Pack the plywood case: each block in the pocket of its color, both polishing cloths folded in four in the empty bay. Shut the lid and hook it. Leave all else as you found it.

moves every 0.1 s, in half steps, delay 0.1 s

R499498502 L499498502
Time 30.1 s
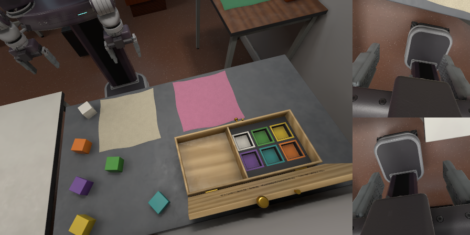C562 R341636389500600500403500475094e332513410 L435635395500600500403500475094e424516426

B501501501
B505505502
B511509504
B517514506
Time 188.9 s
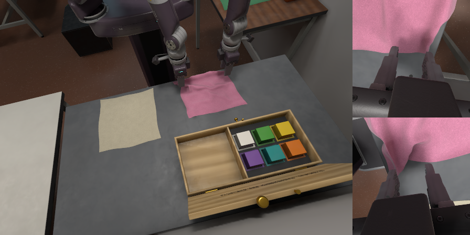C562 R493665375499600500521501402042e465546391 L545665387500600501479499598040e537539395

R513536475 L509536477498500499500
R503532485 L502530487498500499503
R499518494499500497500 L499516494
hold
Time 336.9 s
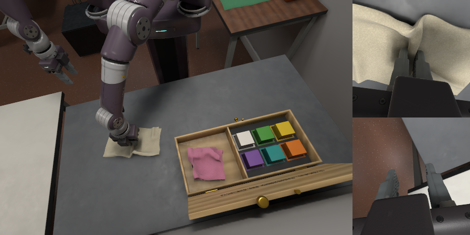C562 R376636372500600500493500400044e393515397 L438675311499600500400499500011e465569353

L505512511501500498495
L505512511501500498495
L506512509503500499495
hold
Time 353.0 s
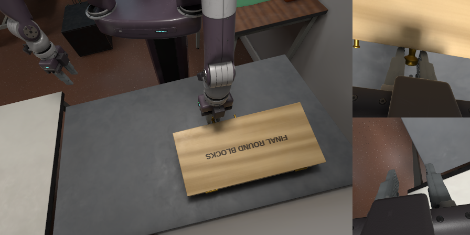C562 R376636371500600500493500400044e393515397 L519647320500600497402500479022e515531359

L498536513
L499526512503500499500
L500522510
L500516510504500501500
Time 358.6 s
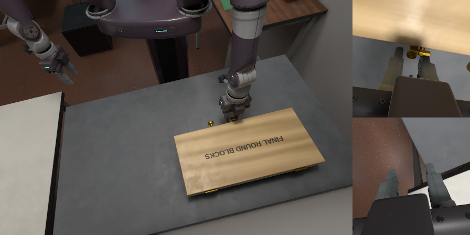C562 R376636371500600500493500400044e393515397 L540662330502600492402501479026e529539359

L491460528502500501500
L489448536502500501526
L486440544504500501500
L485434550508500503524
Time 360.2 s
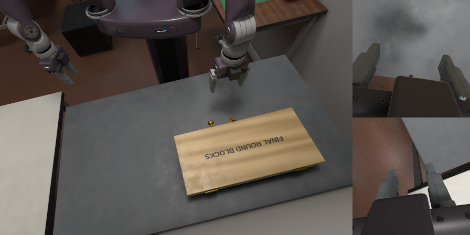C562 R376636372500600500493500400044e393515397 L534636349500600500402500479094e523516377

hold
hold
hold
hold
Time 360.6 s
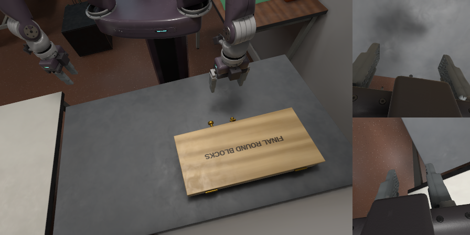C562 R376636372500600500493500400044e393515397 L534636349500600500402500479094e523516377

done
